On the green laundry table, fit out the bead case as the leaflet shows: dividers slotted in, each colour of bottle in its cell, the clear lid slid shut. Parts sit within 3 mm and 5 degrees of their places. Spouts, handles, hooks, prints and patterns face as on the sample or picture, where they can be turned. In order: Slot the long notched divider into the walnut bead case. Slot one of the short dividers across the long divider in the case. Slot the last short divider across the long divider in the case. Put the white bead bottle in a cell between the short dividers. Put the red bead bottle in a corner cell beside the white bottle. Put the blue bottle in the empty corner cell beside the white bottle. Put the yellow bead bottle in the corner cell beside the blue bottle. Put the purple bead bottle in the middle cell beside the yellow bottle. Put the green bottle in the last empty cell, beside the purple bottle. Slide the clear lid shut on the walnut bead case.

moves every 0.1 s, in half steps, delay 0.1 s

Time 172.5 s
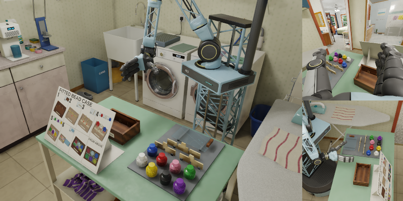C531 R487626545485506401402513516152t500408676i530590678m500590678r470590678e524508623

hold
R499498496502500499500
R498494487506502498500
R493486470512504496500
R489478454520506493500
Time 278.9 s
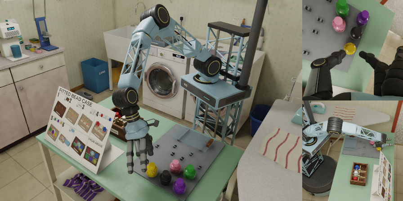C531 R499682447535590474470484406039t500468676i530624657m500530678r470624657e507559559

R500498503
hold
hold
hold
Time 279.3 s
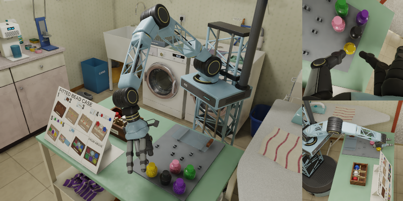C531 R499682447534590473470484406039t500468676i530624657m500530678r470624657e507559559

hold
R500500500
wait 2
R503510500
R506520498
R510536497500498500500
R512542496
R510538497
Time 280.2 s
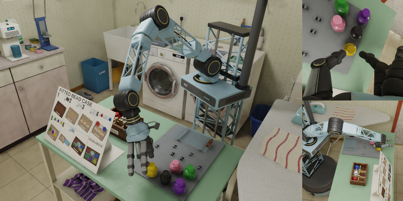C531 R501687447535590474470484406039t500468676i530624657m500530678r470624657e506562557

R509526499
R504514499
R503504500
hold
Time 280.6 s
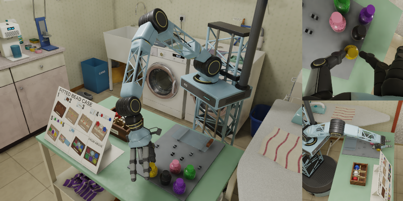C531 R502692446535590474470484406039t500468676i530624657m500530678r470624657e505563556

hold
Rt500502500m500498500
Rt500505500m500494500
Rt500508500m500491500
Rm500495500
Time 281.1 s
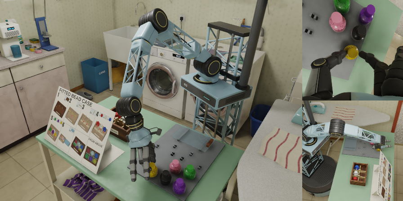C531 R502692446534590474470484406033t500470676i530624657m500527678r470624657e505563556

Rm500494500
Rt500501500m500497499
Rt500503498i500497502m500492497r500497503
Rt500506498i500493506m500488496r500493506
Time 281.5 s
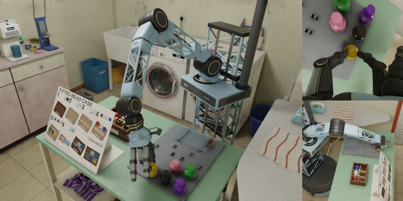C531 R502692446534590474470484406026t500474676i530623658m500523678r470624657e505563556

Rt500507498i500493506m500488496
Rt500508498i500492506r500492506
Ri500492506r500492506
Ri500492506r500492506
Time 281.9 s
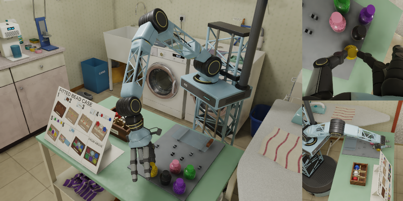C531 R502692446534590474470484406024t500474676i530614665m500522678r470615665e505563556

Ri500492505r500492505
R500498500i500492505r500492505
R500488500i500492505r500492505
R500472503i500492505r500492505
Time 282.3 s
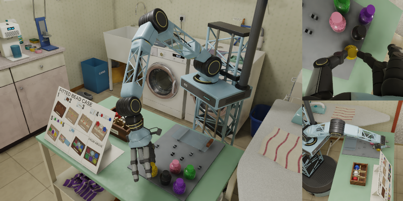C531 R502691446534590474470484406024t500474676i530605672m500522678r470605671e505563556

R497448512500504500500i500494503r500493504e510470527
R494434529500510500500
R484442563497520500500
R475464595497530500500i500497501r500498501
